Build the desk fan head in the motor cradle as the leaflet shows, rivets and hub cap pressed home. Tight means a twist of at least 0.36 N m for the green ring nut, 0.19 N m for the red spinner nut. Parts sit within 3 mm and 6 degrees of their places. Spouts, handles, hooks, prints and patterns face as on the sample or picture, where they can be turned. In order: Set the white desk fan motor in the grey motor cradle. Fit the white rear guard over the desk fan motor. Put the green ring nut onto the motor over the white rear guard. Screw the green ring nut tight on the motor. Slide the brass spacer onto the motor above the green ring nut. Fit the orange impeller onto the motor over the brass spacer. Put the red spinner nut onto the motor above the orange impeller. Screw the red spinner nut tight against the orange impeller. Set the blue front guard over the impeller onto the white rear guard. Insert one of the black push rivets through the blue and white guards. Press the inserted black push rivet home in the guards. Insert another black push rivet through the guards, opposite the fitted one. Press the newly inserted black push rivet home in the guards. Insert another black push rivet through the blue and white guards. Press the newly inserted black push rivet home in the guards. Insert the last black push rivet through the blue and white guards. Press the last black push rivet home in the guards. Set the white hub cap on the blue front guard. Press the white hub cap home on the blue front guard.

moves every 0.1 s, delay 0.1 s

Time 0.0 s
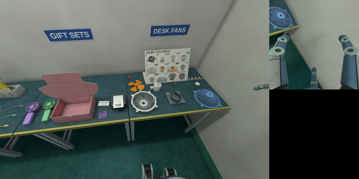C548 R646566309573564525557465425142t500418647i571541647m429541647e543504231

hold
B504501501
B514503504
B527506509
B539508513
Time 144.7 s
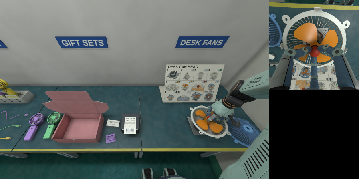C548 R621637322501600501416501554022t500483645i518509646m483510646e577516273

R500499499500552500500
R499499499500552500500
R499499500500551500500
R499499500500551500500m539481468
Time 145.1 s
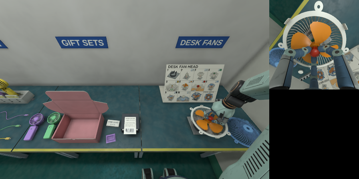C548 R620637321501600501478500598022t500483645i517510646m482509646e577515272

R499499500500552500500
R499499500500551500500
R499499500501552500500
R499500500501553500500
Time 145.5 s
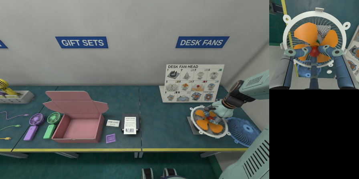C548 R620637321501600501553499585022t500483645i517510646m482509646e577516272

R499500500500552500500
R499499501500551500500
R500499501500552500500
R500500501501551500500
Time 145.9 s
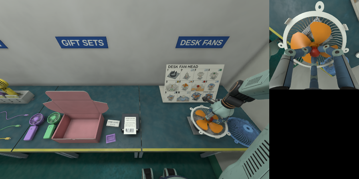C548 R620637322501600501598498522022t500483645i517510646m482510646e577515272

R500500500501551500500t500526483m540482468
R500500500500552500500
R500500501500552500500
R500500501501552500500
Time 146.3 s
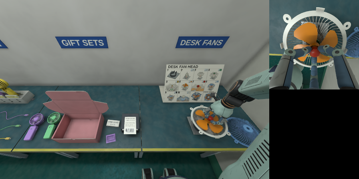C548 R620637322501600500585499447022t500483645i517510646m483510646e577516273

R500500500501551500500
R501500500501552500500
R501500500500552500500
R501500500500552500500
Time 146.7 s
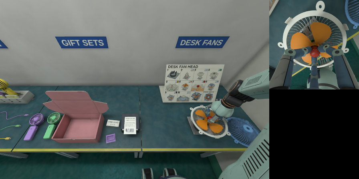C548 R620637322501600501523500403022t500483645i517510646m483510646e577516273

R501500500501552500500
R500500500501548500500
R500500500500530500500
R500500500500510500500t500525484m540481467
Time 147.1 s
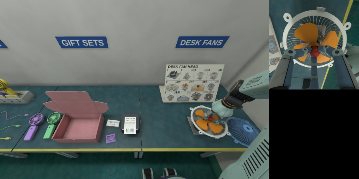C548 R620637322501600501453501412022t500483645i517510646m483510646e577516273

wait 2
Rt500513493i477490487m523490487
Rt500501500i499500500m501500500
Rt500498500i502501500m499501500
Rt500496500i503502500m497502500
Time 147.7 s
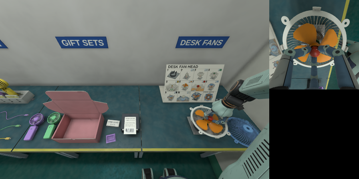C548 R620637322501600501450501413025t500482645i519511646m481511647e577516273

Rt500494500i504503500m495503500
Rt500492501i504503500m495503500
Rt500495501m497502500
Rt500497501i502500500
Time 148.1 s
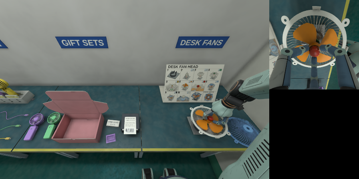C548 R620637322501600501450501413037t500474646i523514646m477514647e577516273

hold
hold
R500500500500478500500
R500500500500455500500
R500500499500446500500
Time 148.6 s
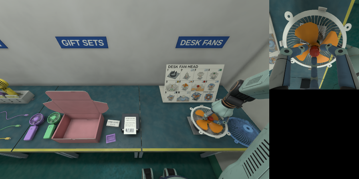C548 R620637322501600501471501404039t500473646i524514646m476514646e577516273

R500500499500446500500
R500500500500446500500
R500499500499447500500
R500499500499447500500
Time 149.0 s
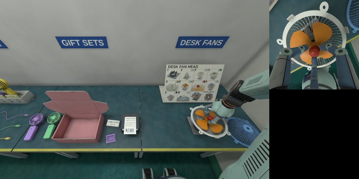C548 R620637322501600501550500413039t500473646i524514646m476514646e577516273

R500500499500446500500
R500500499500446500500
R500500499500445500500
R500500500500445500500
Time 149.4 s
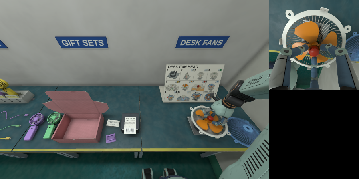C548 R620637322501600501597499476039t500473646i524513646m476514646e577516273

R500500500499446500500
R500499500499446500500
R500500500500447500500
R500500499500446500500
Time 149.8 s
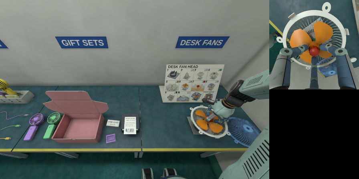C548 R620637322502600501583498555039t500473646i524513646m476514646e577516273

R500500499499450500500
R500499500499468500500
hold
hold
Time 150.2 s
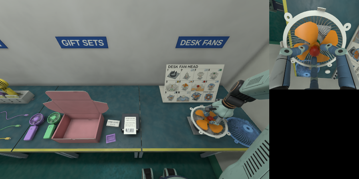C548 R620637321502600501539499592039t500473646i524513646m476514646e577515272

R500500500500500500500
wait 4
R500501500
hold
hold
hold
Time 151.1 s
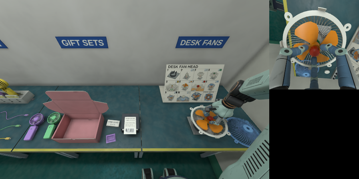C548 R620637322502600501539499592039t500473646i524513646m476514646e577516273

Rt500505500i496498500m504497500
hold
Rt500505500i496498500m504497500
Rt500505500i496498500m504498500
Rt500505500i496498500m504498500
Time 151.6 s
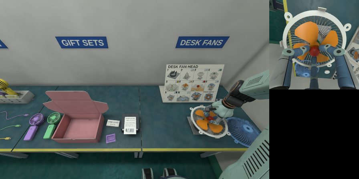C548 R620637322502600501539499592029t500478646i520511646m480511647e577516273

Rt500505500i496498500m504498500
Rt500506497i492496496m508495496
Rt500518490i477487486m523487485
Rt500528482i465480473m535480472
Rt500530480i463479469m537479468
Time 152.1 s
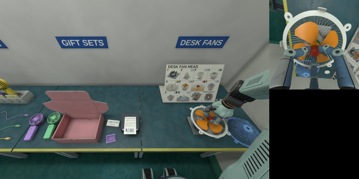C548 R620637321501600501539499592023t500482646i518510646m483510646e577516273

hold
Rm537480469
Rt500528482
hold
hold
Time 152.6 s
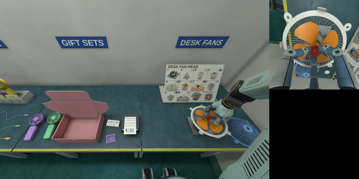C548 R620637322501600501539499592022t500483645i518510646m483510646e577516273

hold
hold
hold
R499498500
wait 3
R500499500500523500500
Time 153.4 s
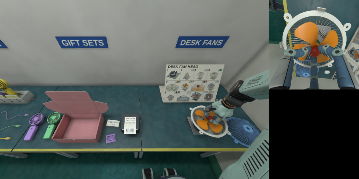C548 R620637322502600501539499592022t500483645i518510646m483510646e577516273

R500499500500545500500
R499499500501553500500i462481469
R499499500501553500500
R500499500501554500500
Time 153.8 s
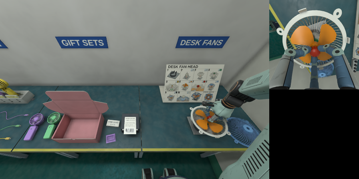C548 R620637322501600501581498559022t500483645i518509646m484510645e577516273

R500499501500554500500
R500499501500553500500
R500499500501554500500
R500500500501554500500
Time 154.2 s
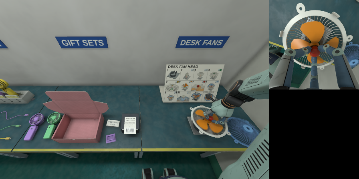C548 R620637322501600500598499482022t500483645i518509646m484510645e577516273

R500500500500553500500
R500500501500553500500
R500500501501553500500
R501500500501554500500i461482469
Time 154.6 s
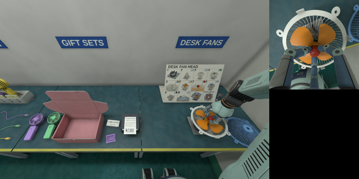C548 R620637322501600500555500416022t500483645i518509646m484510645e577516273

R501500500500554500500
R501500500500554500500
R501500500500550500500
R500500500500532500500
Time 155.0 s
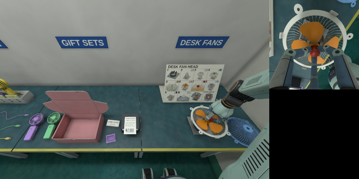C548 R620638322501600501477501403022t500483645i518510646m483510645e578516273

hold
hold
hold
hold
hold
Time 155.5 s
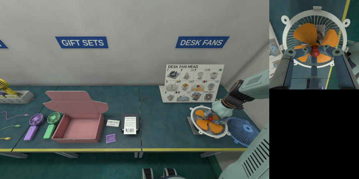C548 R620638322501600500451501413022t500483645i518510646m483510645e578516273

hold
R500501499
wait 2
Rt500521488i469485478m530484479
Rt500508497i488494495m511494495
Rt500499500i501500500m499500500
R500501500t500497500i502502500m498501500
Rt500496499i504503500m496502500
Rt500493500i505504500m495503500
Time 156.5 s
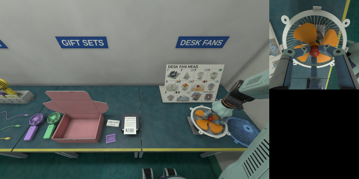C548 R620638322501600501451501413027t500480646i520511646m481511646e578516273

Rt500493501m495503501
Ri502501500m497502500
hold
Rm500501500
hold
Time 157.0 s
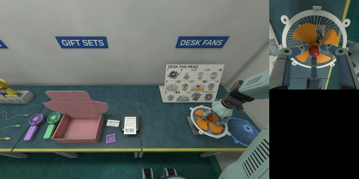C548 R620638322501600501451501413040t500473646i524514646m476514646e578516273

hold
R500500499t500497500i502501500m497501500
R499500499
R499502499m498501500
R500505499
R500506500
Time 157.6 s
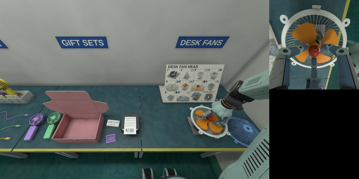C548 R620638322501600501451501413044t500470646i526515646m474515646e578516273

R500505500
R500503500
hold
hold
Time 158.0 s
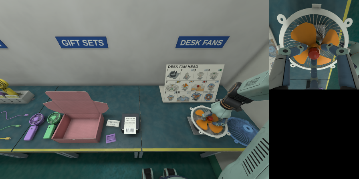C548 R620640322501600500451501413045t500470646i526515646m474515646e578517274

Rt500504500i497498500m504498500
hold
Rt500504500i497498500m504498500
Rt500504500i497498500m504498500
Rt500504500i497498500m504498500
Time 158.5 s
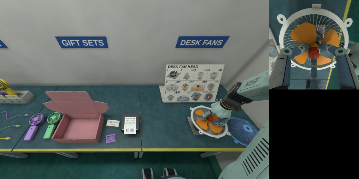C548 R620640322501600501451501413038t500473646i524514646m477513646e578517274

Rt500504500i497498500m504498500
Rt500499500i497498500m499500500
Rt500501500i500500501m501499500
Rt500506498i494497498m507495497
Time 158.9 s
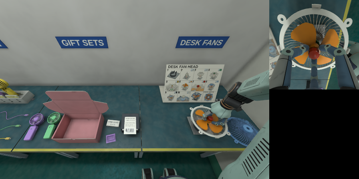C548 R620640322501600500451501413034t500475647i521512647m478513647e578517274

Rt500512496i489493495m514492494
Rt500515494i484491492m518490491
Rt500514494
Rt500511495i488493494m514491493
Rt500509497i491494496m511492495
hold
R500500500500499500500
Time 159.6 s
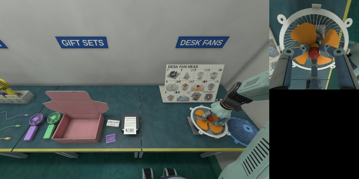C548 R620640322501600500451501413030t500477647i520512646m480512646e578517274

R500500500500492500500t500510496
R500500500500483500500
R500500500500479500500
R500500500500479500500
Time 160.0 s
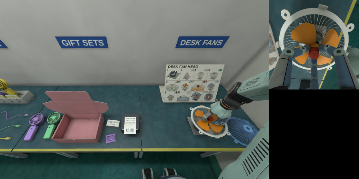C548 R620640322501600501466501406031t500476647i520512646m480512646e578517274

R500500500500480500500t500511495i489493495m512491494
R500500500500479500500t500510496i491494496m511492495
R500500500500479500500
R500500500500480500500
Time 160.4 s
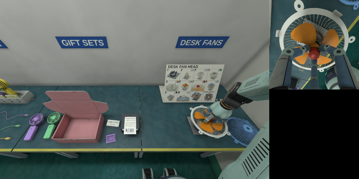C548 R620640322501600501498501400031t500477646i520512646m480512646e578517274

R500500500500480500500
R500500500500479500500
R500500500500480500500
R500500500500480500500
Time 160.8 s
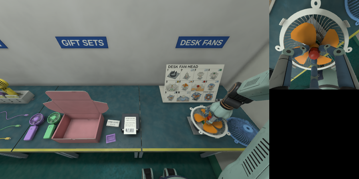C548 R620640322501600501529500404031t500477646i520512646m480512646e578517274

R500500500500479500500
R500500500500479500500
R500500500500480500500i490494495m511491494
R500500500500479500500i491494496m510491495
